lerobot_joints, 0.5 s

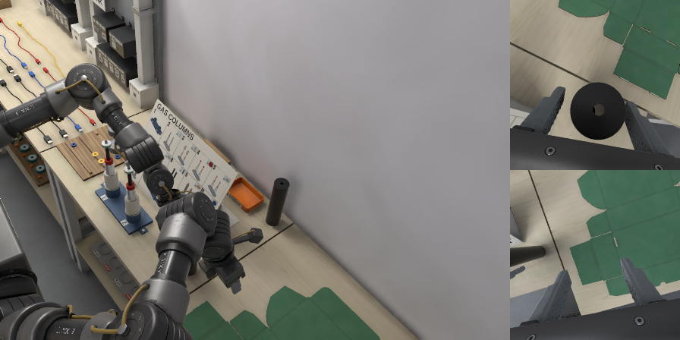R joints 150 48 -128 114 -76 25 -30, 485 -371 331, 26 0 -97, 0 -100 0, 64. L joints 110 -1 -113 94 -34 2 -60, 533 -143 161, 20 -54 -82, -94 -34 0, 74. Torso joints 657. Camera 117 -787 1255, 48 51 -72, 80 -58 13
{"right_j1.pos": 149.9, "right_j2.pos": 47.5, "right_j3.pos": -127.9, "right_j4.pos": 114.5, "right_j5.pos": -76.0, "right_j6.pos": 25.0, "right_j7.pos": -30.2, "right_grip.pos": 58, "left_j1.pos": 109.6, "left_j2.pos": -0.8, "left_j3.pos": -113.3, "left_j4.pos": 93.5, "left_j5.pos": -33.6, "left_j6.pos": 1.6, "left_j7.pos": -59.9, "left_grip.pos": 67, "t1.pos": 656.6}

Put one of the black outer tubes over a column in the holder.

{"right_j1.pos": 149.9, "right_j2.pos": 47.5, "right_j3.pos": -127.9, "right_j4.pos": 114.5, "right_j5.pos": -76.0, "right_j6.pos": 25.0, "right_j7.pos": -30.1, "right_grip.pos": 58, "left_j1.pos": 109.6, "left_j2.pos": -0.8, "left_j3.pos": -113.4, "left_j4.pos": 93.6, "left_j5.pos": -33.6, "left_j6.pos": 1.6, "left_j7.pos": -59.9, "left_grip.pos": 35, "t1.pos": 656.5}
